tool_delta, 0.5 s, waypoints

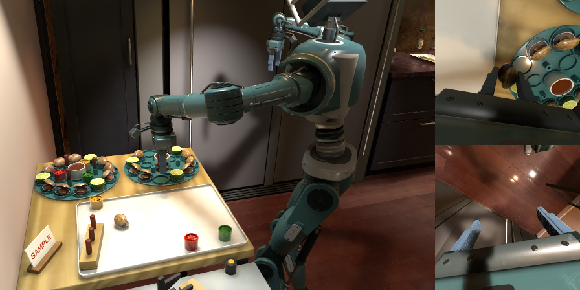R 287 413 1800, 0 100 0, -41 0 -91, 110. L -152 590 1077, 1 100 -1, -27 1 96, 35. Base. Camera 671, 2 42 91, 100 -4 0

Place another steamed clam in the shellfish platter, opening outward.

R500500500 L500539507500500521497
